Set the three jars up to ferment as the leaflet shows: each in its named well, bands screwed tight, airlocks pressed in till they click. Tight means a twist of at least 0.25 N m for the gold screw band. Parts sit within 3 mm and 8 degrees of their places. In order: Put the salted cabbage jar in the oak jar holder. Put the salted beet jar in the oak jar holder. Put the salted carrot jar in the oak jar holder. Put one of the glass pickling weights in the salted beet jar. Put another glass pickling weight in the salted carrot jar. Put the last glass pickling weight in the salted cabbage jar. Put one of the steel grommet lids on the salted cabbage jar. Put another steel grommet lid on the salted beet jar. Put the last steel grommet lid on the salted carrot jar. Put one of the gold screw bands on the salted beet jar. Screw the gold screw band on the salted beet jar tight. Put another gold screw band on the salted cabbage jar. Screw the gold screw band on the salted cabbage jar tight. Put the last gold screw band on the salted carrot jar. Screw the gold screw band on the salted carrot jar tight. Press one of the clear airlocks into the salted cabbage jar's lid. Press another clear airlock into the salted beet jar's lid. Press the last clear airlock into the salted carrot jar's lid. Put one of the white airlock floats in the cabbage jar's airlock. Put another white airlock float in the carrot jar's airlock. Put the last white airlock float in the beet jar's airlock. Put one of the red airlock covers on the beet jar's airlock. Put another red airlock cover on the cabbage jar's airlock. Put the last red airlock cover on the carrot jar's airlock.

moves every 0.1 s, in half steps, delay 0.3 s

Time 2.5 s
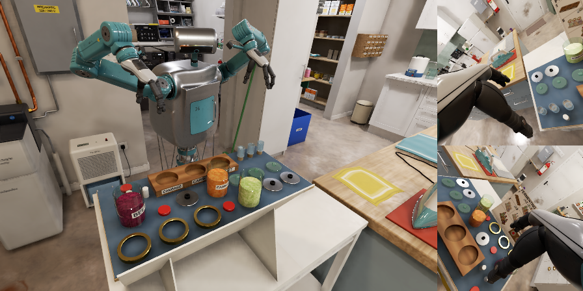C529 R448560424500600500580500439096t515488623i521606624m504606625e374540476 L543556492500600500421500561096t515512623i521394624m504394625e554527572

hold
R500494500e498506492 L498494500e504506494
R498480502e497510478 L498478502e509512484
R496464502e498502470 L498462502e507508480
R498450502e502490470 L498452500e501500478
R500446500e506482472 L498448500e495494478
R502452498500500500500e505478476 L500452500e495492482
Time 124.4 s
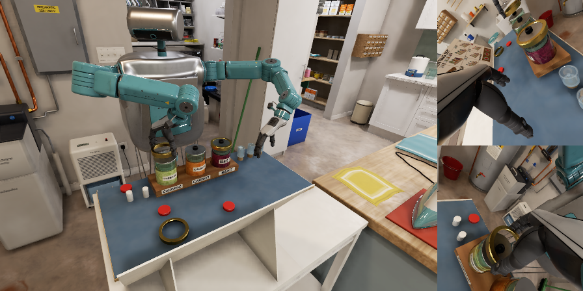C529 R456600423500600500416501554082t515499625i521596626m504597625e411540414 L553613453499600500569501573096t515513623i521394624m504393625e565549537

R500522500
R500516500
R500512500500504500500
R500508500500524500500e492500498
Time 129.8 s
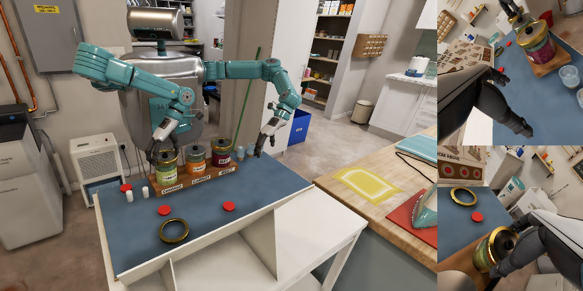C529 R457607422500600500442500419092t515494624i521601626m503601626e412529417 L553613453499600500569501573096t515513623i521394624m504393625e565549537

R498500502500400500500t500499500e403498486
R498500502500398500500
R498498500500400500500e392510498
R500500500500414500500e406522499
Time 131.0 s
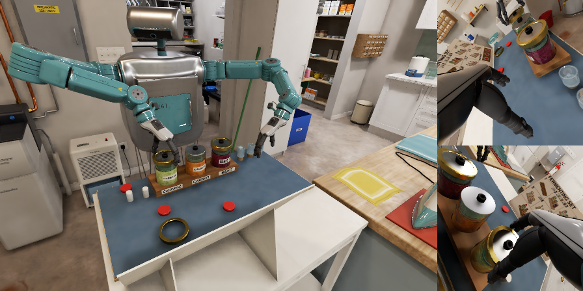C529 R457607423501600499584499445096t515488623i521604625m504606626e372531414 L553613453499600500569501573096t515513623i521394624m504393625e565549537

hold
Rt500507502i500494501m500495500
Rt500513502i500489501m500489500
Rt500512501i500490500m500489500
Rt500510500i500501499m500489500
Rt500501501i500504500m500503500
Rt500506502i500499502m500502500
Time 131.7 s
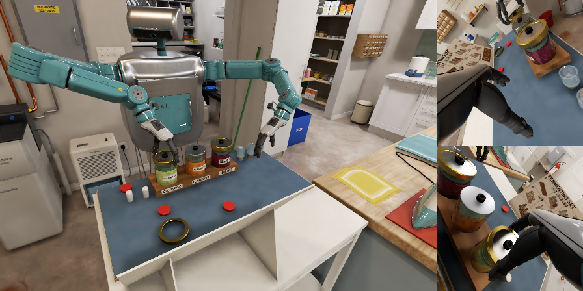C529 R457607423501600499584499445091t515493624i521598627m504601626e372531414 L553613453499600500569501573096t515513623i521394624m504393625e565549537

Rt500509502i500494502m500499500
Rt500511502
R500500498500514500500i500494501m500497500
R500500498500538500500
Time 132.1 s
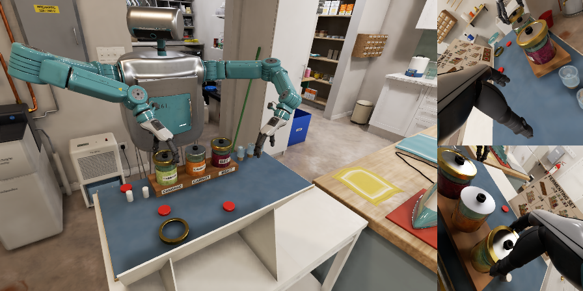C529 R457607423500600499584499445087t515496625i521598626m504598626e372531414 L553613453499600500569501573096t515513623i521394624m504393625e565549537

R502502498502566500500
R502502498502590500500t500510501m500497500e592488495
R502502498500602500500
R502500498498606502500e616494509
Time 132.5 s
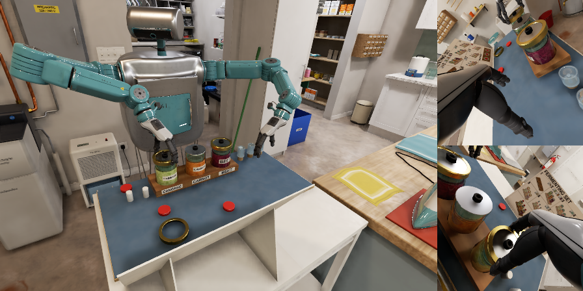C529 R457607423500600500576499435084t515498626i522597627m504597626e375531413 L553613453499600500569501573096t515513623i521394624m504393625e565549537

R500500498500608502500t501511501i499494500m500497500
R500500498500608500500e589508515
R500500498500598500500
R500500500500580502500e551500515
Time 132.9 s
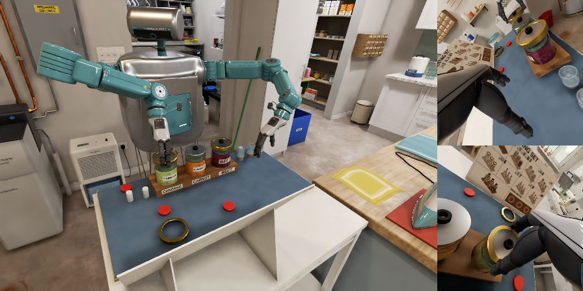C529 R457608423501600500516500401084t515498625i522597627m504597625e395530413 L553613453499600500569501573096t515513623i521394624m504393625e565549537

R500500500500554502500e535488516
R500500498500526500500
hold
hold
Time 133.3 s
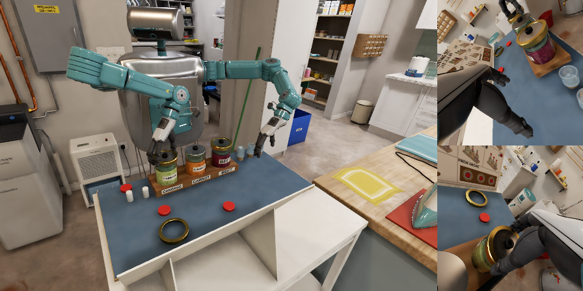C529 R457608423500600500448500414083t515498625i521596626m504597625e411532416 L553613453499600500569501573096t515513623i521394624m504393625e565549537

hold
hold
hold
hold
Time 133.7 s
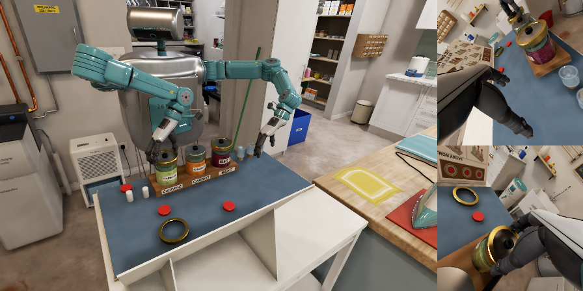C529 R457608423500600500439500421083t515498625i521596626m504597625e413530417 L553613453499600500569501573096t515513623i521394624m504393625e565549537

R500498500t502510501i499495501
Rt501505501i499498501m500499500
Rt500499500i501500500m500501500
Ri500501500
Rt500499500i500502500m500502500
R500500500500492500500t500499500i500502500m500503500
R500500500500480500500t500497500i500503500m500504500
R500500500500452500500t500494499i500505499m500507500e476486497
R500500500500424500500t500494499i500505499m500506500
R500500502500410500500t500495499i500504499
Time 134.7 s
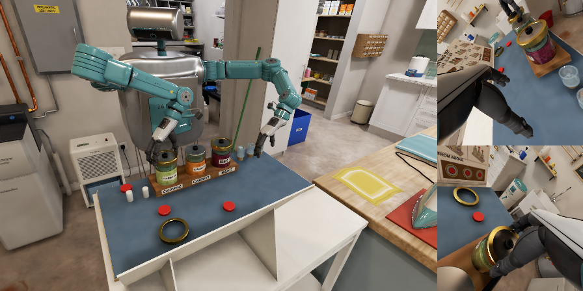C529 R457608423500600500441500419088t515496625i521599626m504599625e412530417 L553613453499600500569501573096t515513623i521394624m504393625e565549537

R498500502500406500500e430488490
R498500500500406500500
R500500502500408500500
R500500502500408500500e400506492
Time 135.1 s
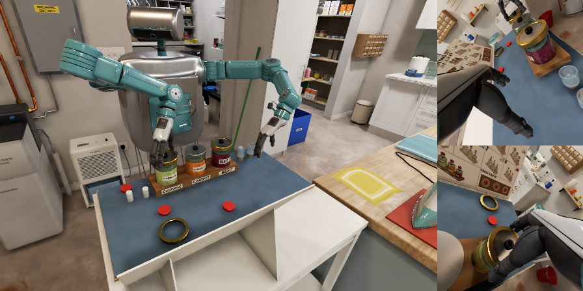C529 R457608423500600500485500401096t515489623i521604625m504606625e404528415 L553613453499600500569501573096t515513623i521394624m504393625e565549537

R498500500500410500500t500499500
R498498500500422500500e410524499
R500500500500440498500
R500500498500466498500
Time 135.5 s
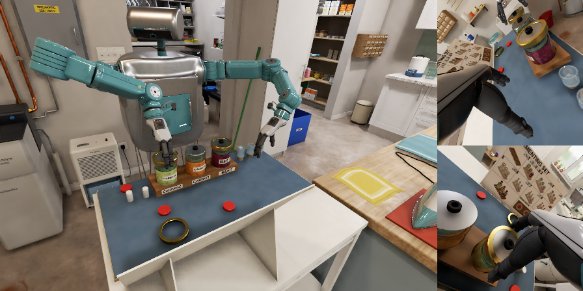C529 R457608423500600500552500414096t515488623i521604625m504606625e386527414 L553613453499600500569501573096t515513623i521394624m504393625e565549537

hold
hold
hold
hold
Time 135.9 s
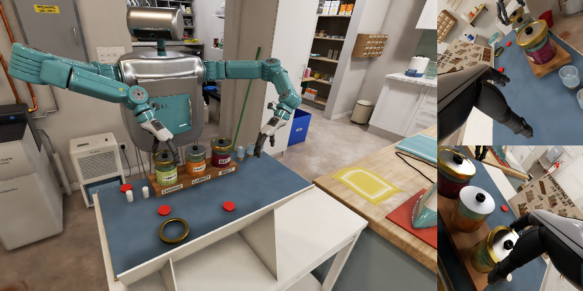C529 R457608423501600499584499445096t515487623i521604625m504606625e372531414 L553613452499600500569501573096t515513623i521394624m504393625e565549537

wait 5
Rt500507502i500495501m500495500
Rt500512502i500489501m500490500
Rt500513501i500490500m500488500
Ri500496499m500488500
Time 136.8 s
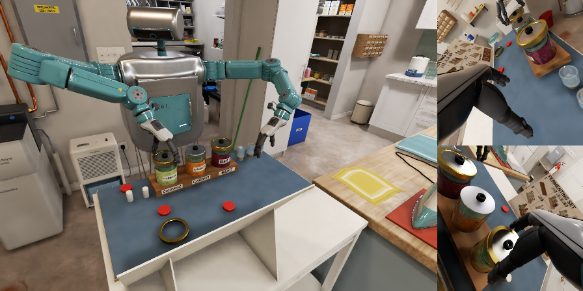C529 R457608423501600499584499445096t515487623i521604625m504606625e372531414 L553613453499600500569501573096t515513623i521394624m504393625e565549537

Rt500503502i500503500m500502500
Rt500507502i499499502m500502500
Rt500511502i499494502m501500500
Ri500494502
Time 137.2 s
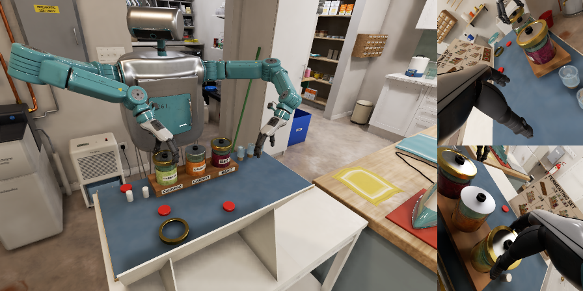C529 R457608423500600500584499445087t515494624i521596625m504596625e372531414 L553613453499600500569501573096t515513623i521394624m504393625e565549537

R502500500500512500500t500511501i500494501m500497500
R502502500502536500500i500494501
R502502498502564500500
R502502498500588502500t500511501i499493500m500496500e593490493
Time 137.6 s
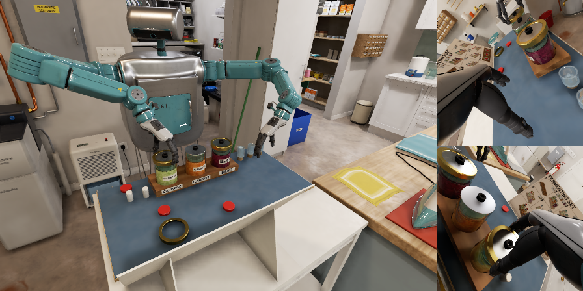C529 R456608423501600499583499444085t515497626i521598627m504597625e372531414 L553613453499600500569501573096t515513623i521394624m504393625e565549537

R502502498500602502500
R502502498500606500500e612494507
R500500498500606500500
R500500498500608502500e591512513
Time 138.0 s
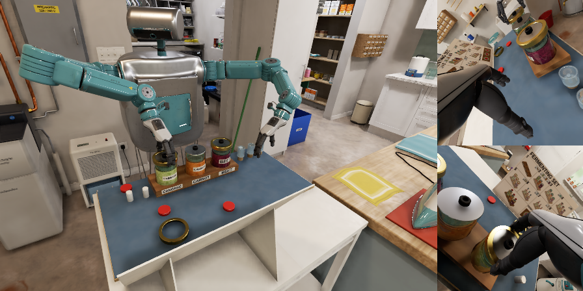C529 R457608423500600500545500411083t515498625i521596626m504596625e389531412 L553613453499600500569501573096t515513623i521394624m504393625e565549537

R500500498502600502500
R500500500500582500500e551500515
R500500500500558500500e535480518
R500500500500528500500
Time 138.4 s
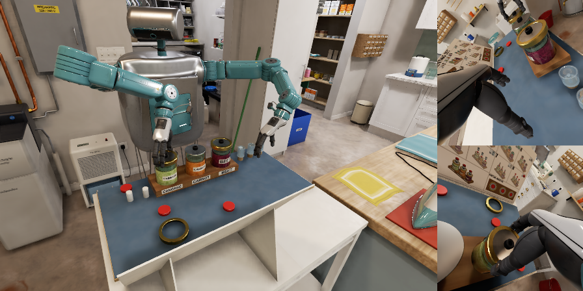C529 R457608423501600500478500402083t514498625i521596626m504596625e404532414 L553613453499600500569501573096t515513623i521394624m504393625e565549537

Rt502511501i500494501
hold
hold
hold
